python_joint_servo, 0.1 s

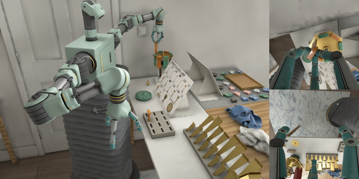R joints 93 85 -74 118 -131 135 74, 336 -450 373, 0 0 -100, 0 100 0, 142, tips 0 -82 147, 71 41 147, -71 41 147. L joints 53 97 -42 69 -144 134 -34, 243 739 367, -10 3 -99, 72 69 -5, 10, tips 0 12 144, 18 -9 147, -8 -1 143. Torso joints 433. Base. Camera 612 -1128 969, -26 83 -49, 96 28 -3
right.servo_j([1.620, 1.488, -1.285, 2.067, -2.287, 2.363, 1.293])
right.gripper.move(0.142)
right.move_thumb(0.000, -0.082, 0.147)
right.move_index(0.071, 0.041, 0.147)
right.move_middle(-0.071, 0.041, 0.147)
left.servo_j([0.924, 1.698, -0.734, 1.203, -2.513, 2.342, -0.589])
left.gripper.move(0.010)
left.move_thumb(0.000, 0.012, 0.144)
left.move_index(0.018, -0.009, 0.147)
left.move_middle(-0.008, -0.001, 0.143)
torso.move(0.433)
base.move(0.000, 0.000, 0.000)

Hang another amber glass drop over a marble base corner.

left.servo_j([0.956, 1.712, -0.799, 1.231, -2.459, 2.284, -0.541])
left.gripper.move(0.000)
left.move_thumb(0.000, 0.007, 0.142)
left.move_index(0.003, 0.001, 0.139)
left.move_middle(0.000, -0.004, 0.140)
